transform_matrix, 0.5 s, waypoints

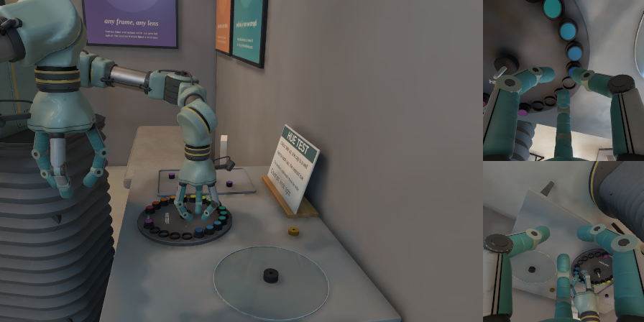R 361 -322 254, 0 0 -100, -30 95 0, 39, tips 0 -28 147, 24 14 147, -24 14 147. L 511 -38 64, 1 0 -100, 92 -38 1, 26, tips 0 20 146, 19 -10 147, -18 -10 146. Base. Camera 676 -838 491, -7 94 -33, 99 9 5
right matrix: -0.954 -0.298 -0.004 0.361 -0.298 0.954 0.004 -0.322 0.003 0.005 -1.000 0.254; gripper: 0.039; thumb: 0.000 -0.028 0.147; index: 0.024 0.014 0.147; middle: -0.024 0.014 0.147
left matrix: 0.384 0.923 0.005 0.511 0.923 -0.384 -0.001 -0.038 0.001 0.005 -1.000 0.064; gripper: 0.026; thumb: 0.000 0.020 0.146; index: 0.019 -0.010 0.147; middle: -0.018 -0.010 0.146
base: 0.000 0.000 0.000

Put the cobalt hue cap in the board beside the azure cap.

right matrix: -0.954 -0.299 -0.004 0.361 -0.299 0.954 0.002 -0.321 0.003 0.003 -1.000 0.254; gripper: 0.040
left matrix: 0.464 0.886 -0.002 0.426 0.886 -0.464 -0.001 0.157 -0.001 -0.001 -1.000 0.082; gripper: 0.027; thumb: 0.000 0.021 0.146; index: 0.019 -0.011 0.147
